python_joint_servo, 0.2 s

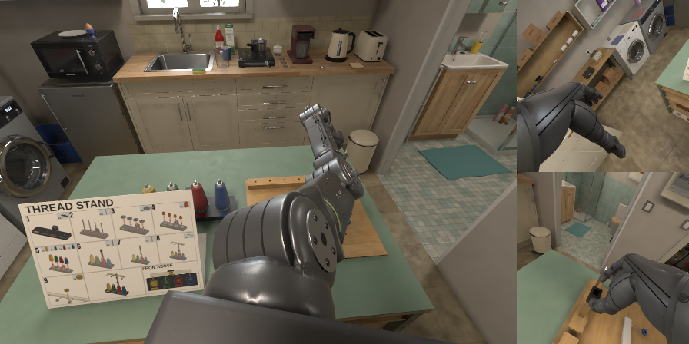R joints -36 50 79 49 7 -74 99, -62 -850 193, 9 -33 -94, -97 -26 0, 21, tips 13 16 104, 13 63 105, 5 37 62, -8 34 55, -18 33 50. L joints -20 137 54 114 108 -70 61, 446 157 581, 0 0 -100, -100 0 0, 81, tips 13 10 103, 18 -89 104, 3 -90 105, -11 -90 102, -24 -88 86. Torso joints 931. Base. Head -80 42. Camera 65 -84 728, 13 -73 -67, -98 -17 0
right.servo_j([-0.629, 0.874, 1.377, 0.860, 0.115, -1.288, 1.719])
right.gripper.move(0.021)
right.move_thumb(0.013, 0.016, 0.104)
right.move_index(0.013, 0.063, 0.105)
right.move_middle(0.005, 0.037, 0.062)
right.move_ring(-0.008, 0.034, 0.055)
right.move_little(-0.018, 0.033, 0.050)
left.servo_j([-0.341, 2.400, 0.945, 1.992, 1.889, -1.228, 1.061])
left.gripper.move(0.081)
left.move_thumb(0.013, 0.010, 0.103)
left.move_index(0.018, -0.089, 0.104)
left.move_middle(0.003, -0.090, 0.105)
left.move_ring(-0.011, -0.090, 0.102)
left.move_little(-0.024, -0.088, 0.086)
torso.move(0.931)
base.move(0.000, 0.000, 0.000)
head.move(-1.397, 0.734)

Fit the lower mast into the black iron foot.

right.servo_j([-0.616, 0.880, 1.362, 0.831, 0.110, -1.266, 1.725])
right.gripper.move(0.018)
right.move_thumb(0.013, 0.020, 0.104)
right.move_index(0.013, 0.055, 0.104)
right.move_middle(0.005, 0.036, 0.062)
right.move_ring(-0.009, 0.034, 0.056)
